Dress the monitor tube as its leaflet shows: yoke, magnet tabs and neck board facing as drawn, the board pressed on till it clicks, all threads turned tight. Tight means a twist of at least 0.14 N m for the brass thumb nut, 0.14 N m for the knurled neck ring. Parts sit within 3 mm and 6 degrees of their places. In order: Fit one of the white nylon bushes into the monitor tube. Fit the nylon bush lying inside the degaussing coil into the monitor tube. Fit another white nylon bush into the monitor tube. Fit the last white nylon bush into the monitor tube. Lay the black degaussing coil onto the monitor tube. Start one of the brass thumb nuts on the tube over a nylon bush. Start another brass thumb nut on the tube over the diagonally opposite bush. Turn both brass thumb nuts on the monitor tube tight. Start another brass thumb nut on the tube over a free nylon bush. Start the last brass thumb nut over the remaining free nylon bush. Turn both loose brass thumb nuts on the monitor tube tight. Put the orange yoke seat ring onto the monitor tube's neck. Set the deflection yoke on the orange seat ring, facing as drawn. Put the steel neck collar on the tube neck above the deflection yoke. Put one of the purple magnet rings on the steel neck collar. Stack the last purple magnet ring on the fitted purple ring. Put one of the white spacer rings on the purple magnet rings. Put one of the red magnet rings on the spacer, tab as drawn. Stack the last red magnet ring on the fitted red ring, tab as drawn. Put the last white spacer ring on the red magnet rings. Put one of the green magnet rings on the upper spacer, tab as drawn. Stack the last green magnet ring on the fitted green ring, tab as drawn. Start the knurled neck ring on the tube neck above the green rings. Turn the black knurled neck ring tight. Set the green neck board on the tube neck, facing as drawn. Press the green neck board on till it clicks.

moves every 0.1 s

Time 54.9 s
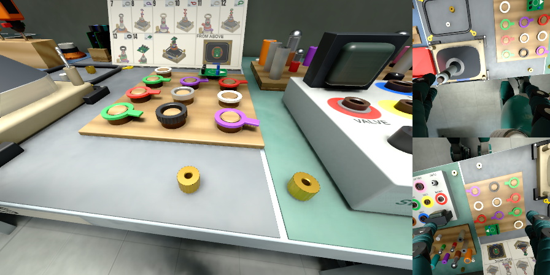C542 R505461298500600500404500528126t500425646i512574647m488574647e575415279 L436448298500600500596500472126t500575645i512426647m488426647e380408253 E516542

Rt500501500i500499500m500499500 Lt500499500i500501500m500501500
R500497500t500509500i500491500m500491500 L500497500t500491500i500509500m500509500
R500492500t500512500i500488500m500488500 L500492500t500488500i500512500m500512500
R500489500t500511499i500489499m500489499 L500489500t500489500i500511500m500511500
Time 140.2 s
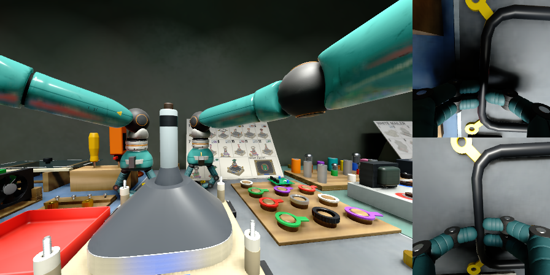C502 R496551367500600500401500488006t500487628i512510630m488509630e546482312 L449550352500600500599500512006t500513629i512490630m488490630e407475292 E493502

R500491499 L500492499
R501482499 L500483499
R501473498t500509495i500492496m500492496 L500474498
R502465495 L501464495
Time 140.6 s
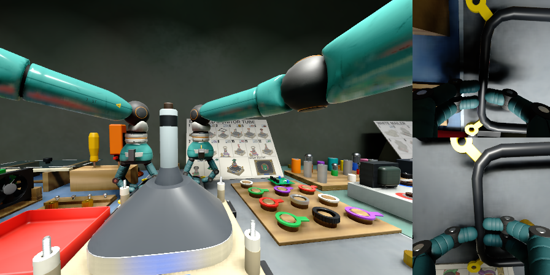C502 R496544366500600500401500488005t500487629i512510630m488509630e548478313 L449543351500600500599500512005t500513629i512491630m488490630e406471291 E493502

R502456490 L502455490
R504450486 L504450486
R505448482e517469501 L505449482
R505449480 L505449480
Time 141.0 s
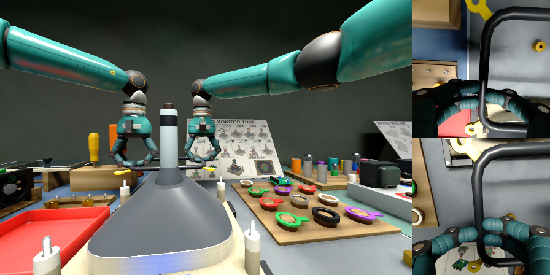C502 R497523361500600501401500488005t500487629i512510630m488509630e555467313 L450522345500600500599500512005t500513629i512491630m488490630e402461288 E493502

R505449479 L505449480
R505450480 L505450480
R505450480 L505450480e497474490
R505452477499500499500 L506452477e497474489
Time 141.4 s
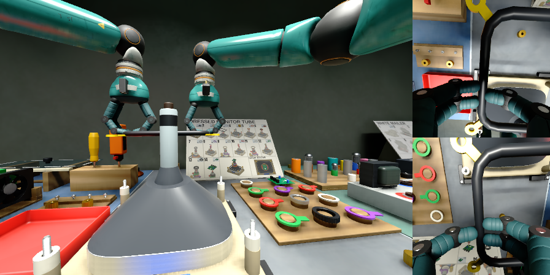C502 R499501352499600500401499488005t500487629i512510630m488509630e561455312 L452500336500600500599500511005t500513629i512491630m488490630e400450284 E493502

R506455472 L507456472
R508464464e519475491 L509465464
R511479455e527476489 L511479456
R512491450500500500500e529484490 L513491450500500499500
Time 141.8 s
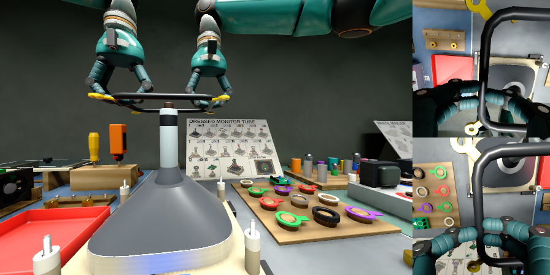C502 R503486336500600500401500488005t500487629i512509630m488509630e569445308 L456485321499600500599501512005t500513629i512491630m488490630e397442278 E493502

R512500448e528493492 L513500448
R511514455 L511515455
R508532467 L509532467
R504546481 L505546481
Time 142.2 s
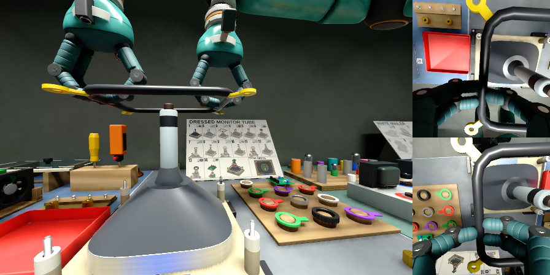C502 R507492317500600501401500488005t500487629i512509630m488509630e580445306 L460491302500600501599500512005t500513629i512490630m488490630e391442274 E493502

R501552493 L502553493e495518504
R500551499e503521505 L501553499
R500548500e502525506 L500548501
R500539500e500525505 L500539500500500500500e498512504
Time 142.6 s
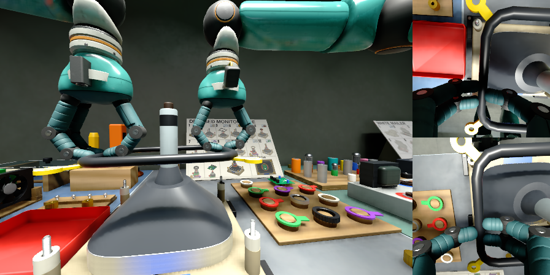C502 R508513315500600500401500488005t500487629i512509630m488509630e582456308 L461513300500600500599500512005t500513629i512491630m488490630e390450277 E493502

R499528500 L500528500e500515505
R500515500 L500515500e501512504
L500506500
R500500500 L500500500
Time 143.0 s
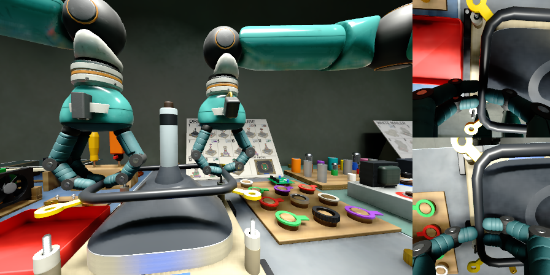C502 R508521315500600500401500488005t500487629i512509630m488509630e582461309 L461521300500600500599500512005t500513629i512490630m488490630e390454278 E493502

hold
hold
R499506498501500500500 L500506498501500501500
R499512496502499501500 L500511495502499501500
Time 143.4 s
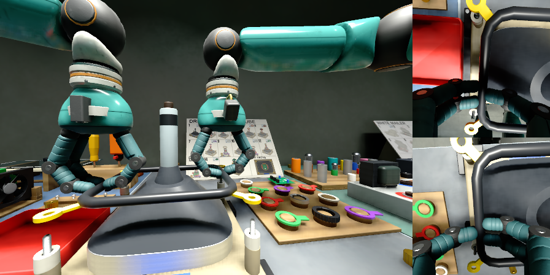C502 R508523314500600501401500488005t500487629i512509630m488509630e582461309 L461523299499600501599501512005t500513629i512490630m488490630e390454278 E493502

R500513497 L501512496
R500511499 L501511499
R500509500 L500509500
R499507500 L500506500
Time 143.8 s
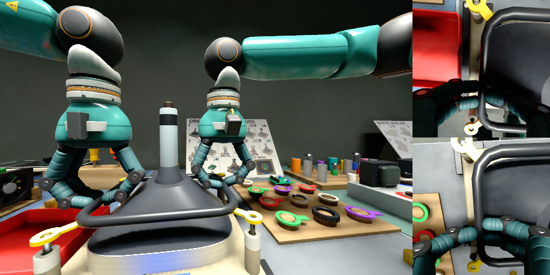C502 R508528314499600501401499487005t500487629i512509630m488509630e583464309 L461527298499600502599501513005t500513629i512490630m488490630e390457279 E493502

Ri500491495m500493497 L500503499
R500501499
L500500500
R500500500
hold
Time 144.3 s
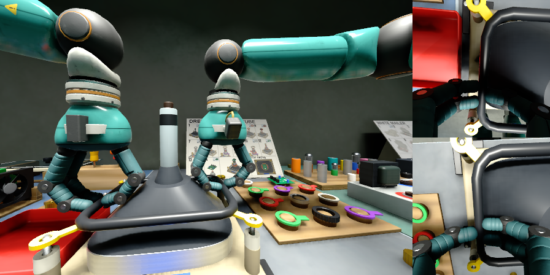C502 R508528314499600501401499487005t500487629i512509630m488509630e583464310 L461528298499600502599500513005t500513629i512490630m488490630e390457279 E493502

hold
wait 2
R500500500500500503500 L500500500501500497500
R500501500499500510500 L500501500501500490500
R500501500498500515500 L499502500501500485500
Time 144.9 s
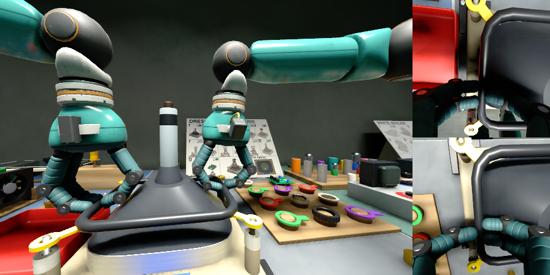C502 R508529314489599500401489487005t500487629i512509630m488509631e586466308 L461528298509600503599491513005t500513629i512490630m488490630e387458276 E493502

R501502500498500516500 L499503500502500484500
R501503500498500516500 L500504500502500484500
R500504500498500516500 L500504500502500484500
R500504500498500515500e524507486 L500504500502500485500
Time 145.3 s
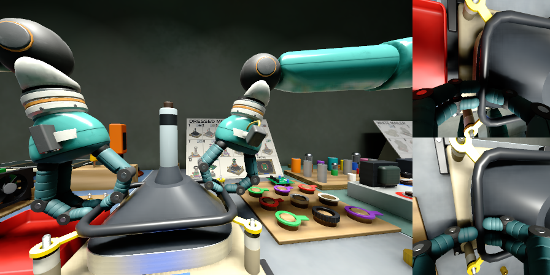C502 R507530314466594498407466489006t500487628i512510631m488509632e599471303 L461530298532594506594467512006t500513630i512491630m488491630e376462265 E493502

R500504500499500514500t500508496m500492494 L500505500502500487500t500491493i500506498m500507497
R500503500499500510500 L500504501502500491500
hold
L500502500500500499500
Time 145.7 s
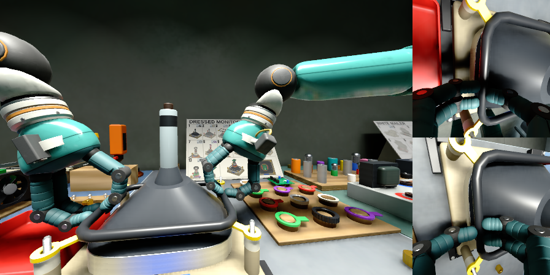C502 R507531314455589497411455489005t500486629i512509630m488509630e605473299 L461531299542590508590457511005t500514630i512491629m488491629e372464259 E493502

hold
hold
R500500500500500500500 L500500500500500500500
hold
hold
hold
R500500500 L500500500t500490492m500506498
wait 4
Rt500505497i500496497m500497498 Lt500495497i500503499m500503499
Rt500499500i500499500m500499500 Lt500499500i500501500m500501500
Rt500498500i500502500m500502500 Lt500502500i500499500m500499500
